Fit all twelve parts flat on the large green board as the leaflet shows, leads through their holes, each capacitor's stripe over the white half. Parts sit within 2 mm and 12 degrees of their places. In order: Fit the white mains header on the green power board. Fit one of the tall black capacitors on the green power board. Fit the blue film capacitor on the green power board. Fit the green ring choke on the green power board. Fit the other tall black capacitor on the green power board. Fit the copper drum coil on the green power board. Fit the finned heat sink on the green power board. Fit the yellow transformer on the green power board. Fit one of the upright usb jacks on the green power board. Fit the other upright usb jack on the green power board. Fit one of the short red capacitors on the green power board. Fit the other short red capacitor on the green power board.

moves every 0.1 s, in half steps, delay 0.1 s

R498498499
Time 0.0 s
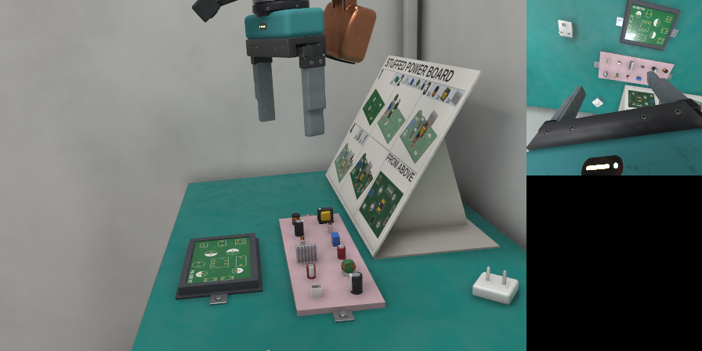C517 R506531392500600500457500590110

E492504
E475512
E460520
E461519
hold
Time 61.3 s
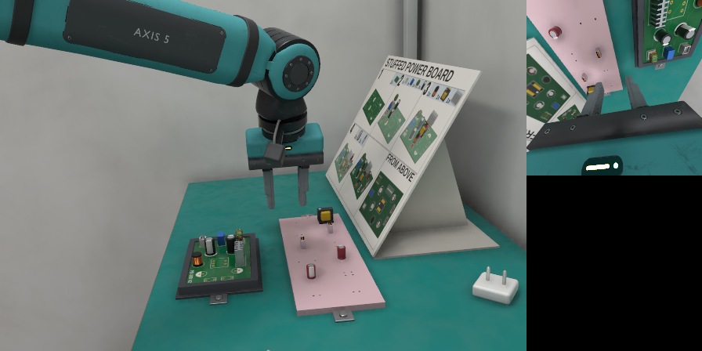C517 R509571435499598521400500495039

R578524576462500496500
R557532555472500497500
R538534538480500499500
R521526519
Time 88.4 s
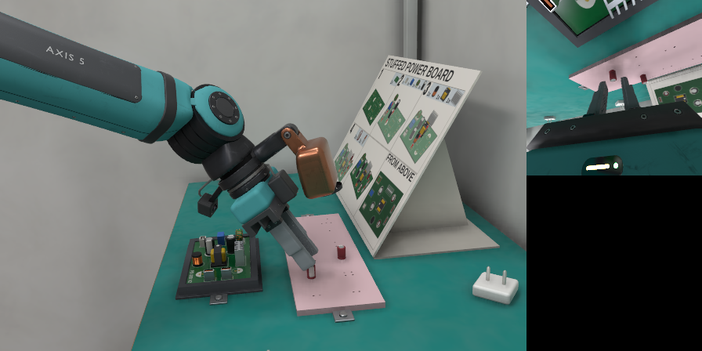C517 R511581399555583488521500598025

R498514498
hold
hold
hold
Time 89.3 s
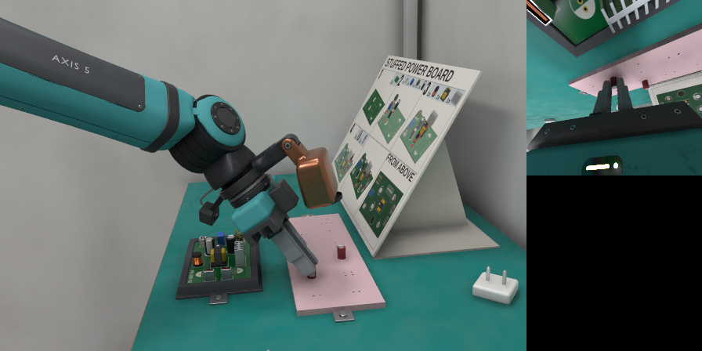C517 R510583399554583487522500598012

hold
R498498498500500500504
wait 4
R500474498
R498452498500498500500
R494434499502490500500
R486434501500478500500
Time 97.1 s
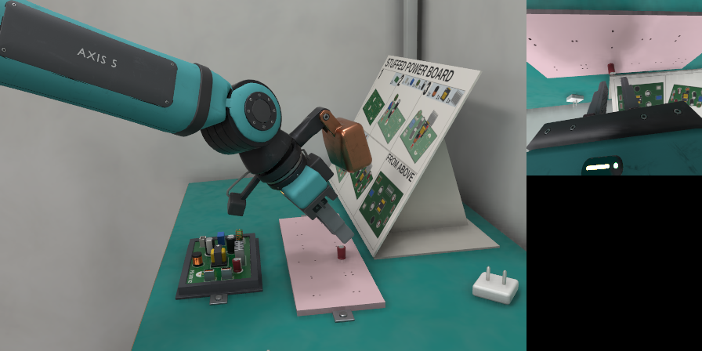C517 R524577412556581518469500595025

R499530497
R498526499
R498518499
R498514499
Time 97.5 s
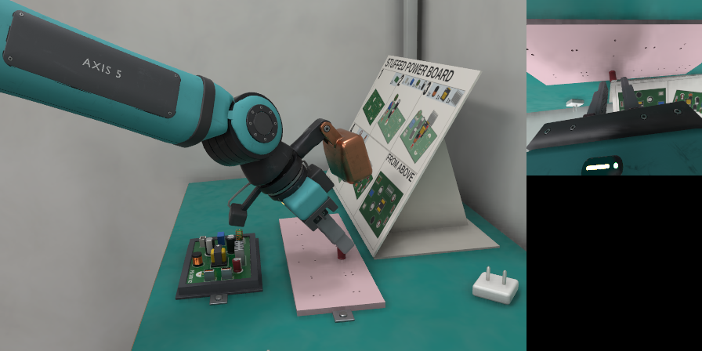C517 R524581412556581518469500595025

hold
hold
hold
R498498499500500500483
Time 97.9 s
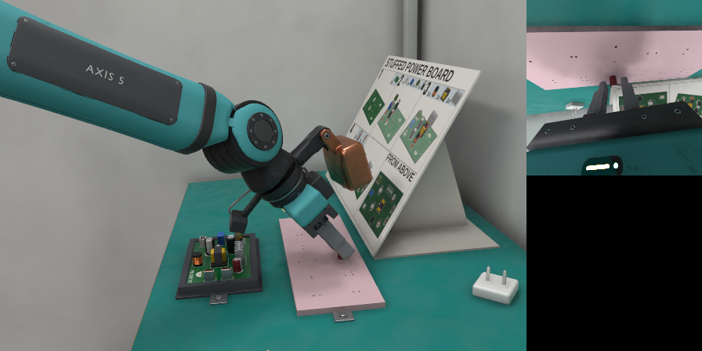C517 R524583412556581518469500595025

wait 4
R499498497500500500496
hold
hold
hold
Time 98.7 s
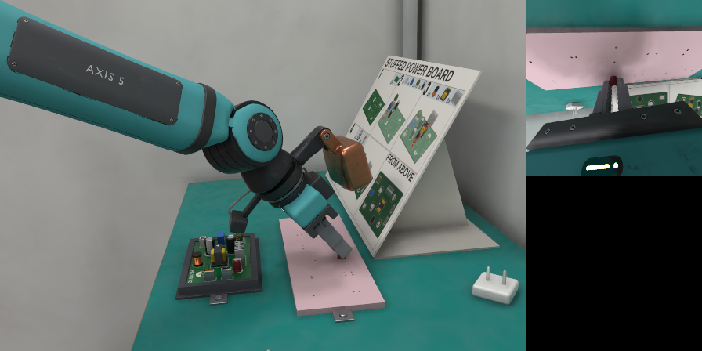C517 R524583412556581518469500595012

R500474500
R498450499
R488432498500490500500
R474430496501480498500
R454446493501462498500
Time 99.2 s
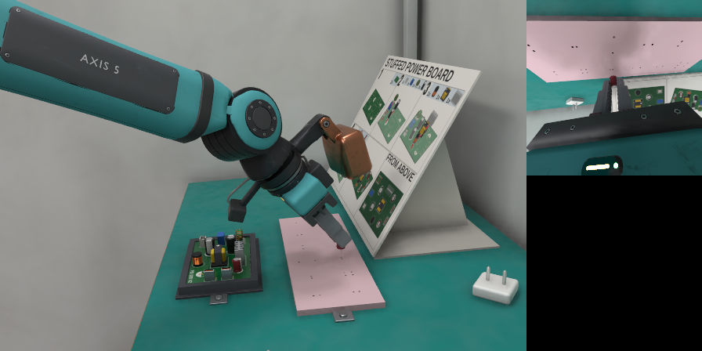C517 R523576412555581519467500594012

R440464490500448500500
R429478489502438501500
R422484490502434501500
R416488490502430501500
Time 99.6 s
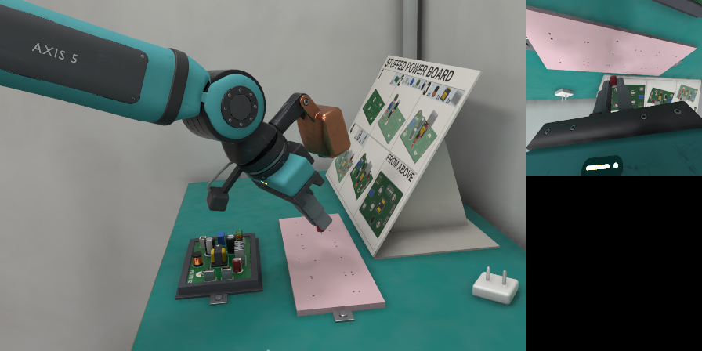C517 R513570410548581534442501581012

R413490490502426501500
R411494489501422501500
R410496489501422502500
R409498489501422502500
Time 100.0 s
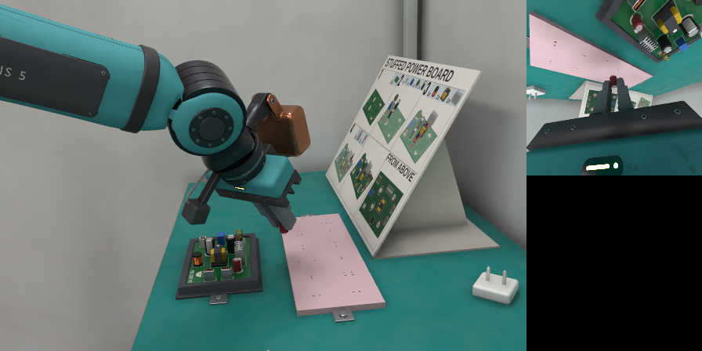C517 R499569408530581550414501550012

R409502488500422500500
R408504488500422500500
R408506489501422502500
R415510488500428502500
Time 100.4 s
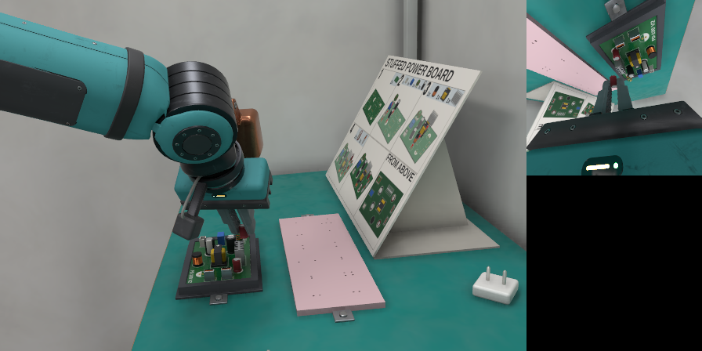C517 R484570407507581558400502509012

R426514489500436502500
R442518492500452502500
R460520494500466502500
R476526497500480502500
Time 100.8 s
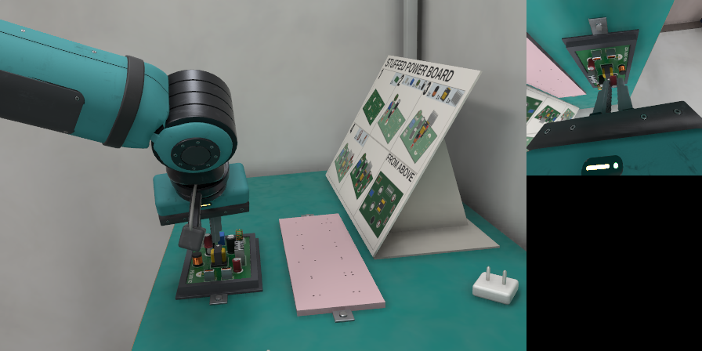C517 R473572405487581557403501475012

R488532499
R494530498
R496524499
R498514499
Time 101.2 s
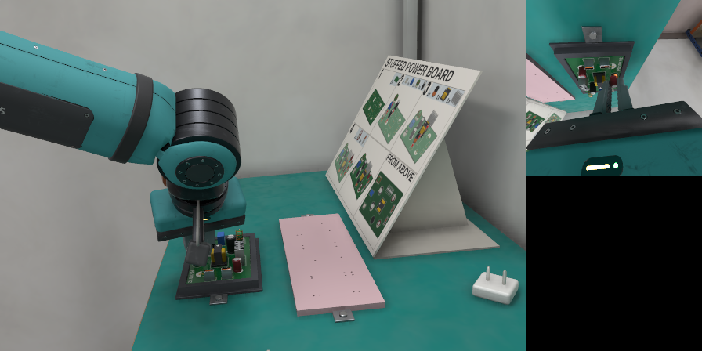C517 R471577405482581556405501469012

R498506499
hold
hold
R499502497
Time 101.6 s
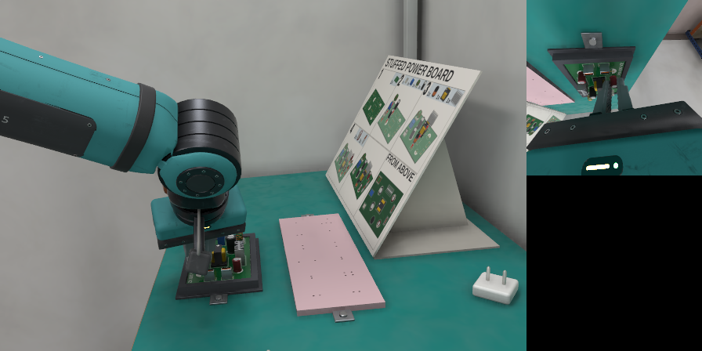C517 R471579405482581556405501469012

R499504497500498500500
R499506497
R498506499
R498506499
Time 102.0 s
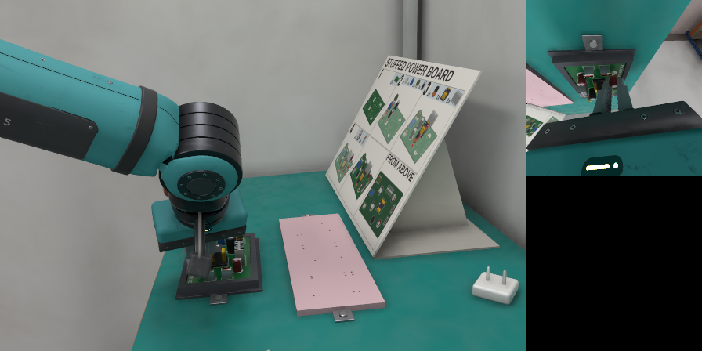C517 R471580405482581556405500468012

R498506499
R500506500
R500508500
hold
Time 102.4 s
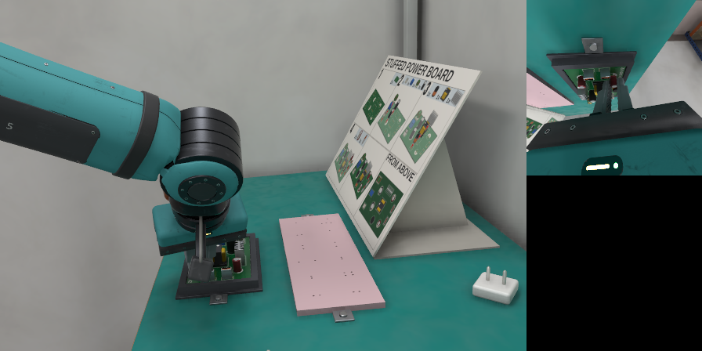C517 R471581405482581556405500468012

hold
hold
R498500499500500500510
R498500499500500500505
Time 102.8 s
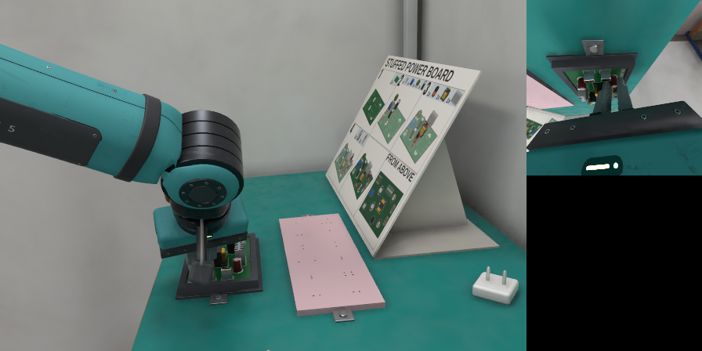C517 R471582405482581556405500468017

hold
hold
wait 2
R499474497
R499448497500502500500
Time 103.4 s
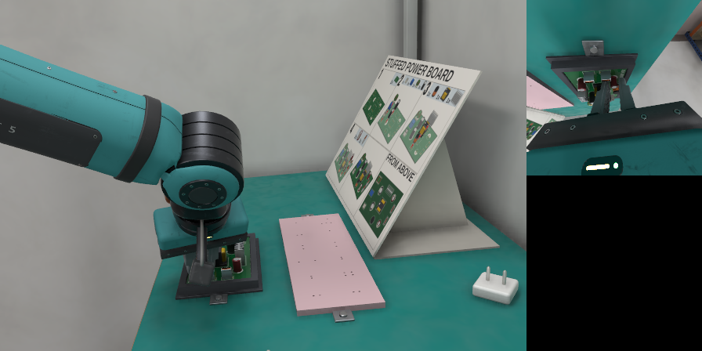C517 R471581405482581556405500468017

R501424498498508499500
R505412497498516499540
R511410497496530499540
R518416497496542499540
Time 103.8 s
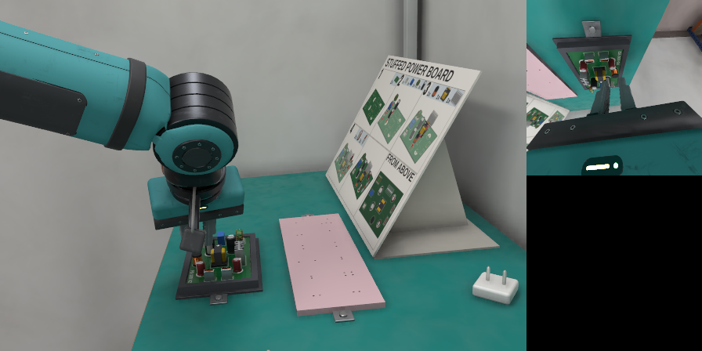C517 R472568405486582556403500476039

R519434497494550499521
R519452495496548499500
R515470496496540500500
R510480496498528500500
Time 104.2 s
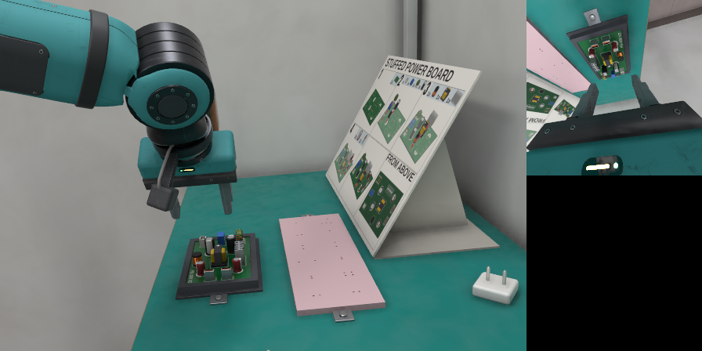C517 R475560404501583555400500502060

R506488498498516500500
hold
hold
hold
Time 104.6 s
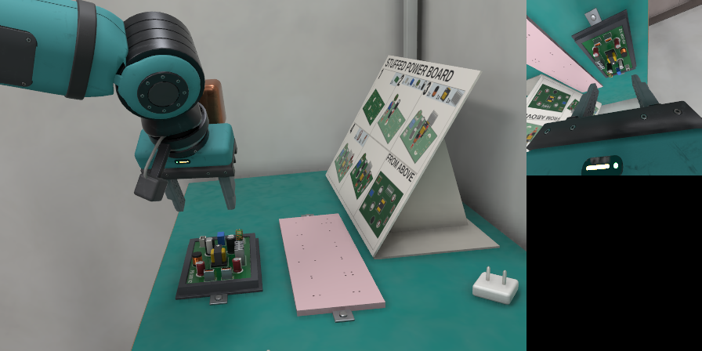C517 R476558404505584554400500510060

hold
hold
hold
hold
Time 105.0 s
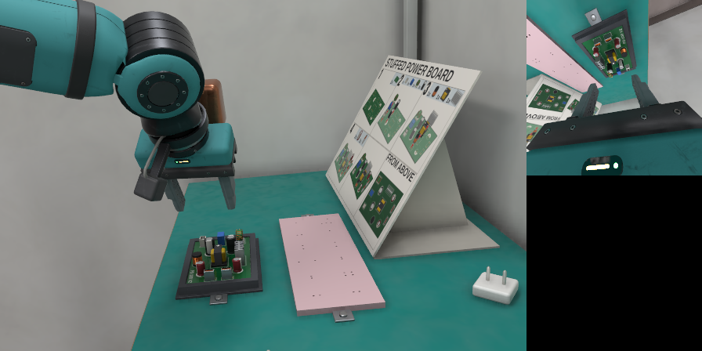C517 R476558404505584554400500509060

hold
hold
hold
hold
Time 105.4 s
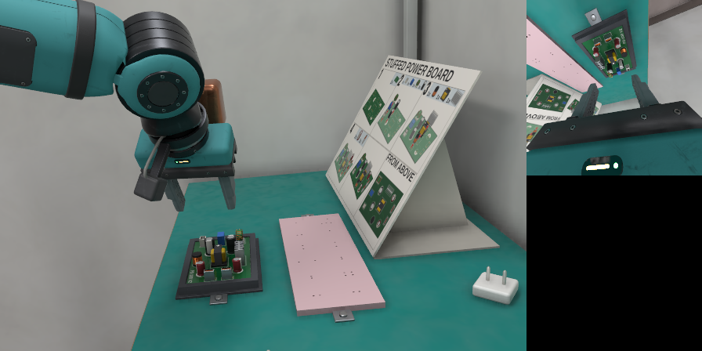C517 R476558404505584554400500509060

done
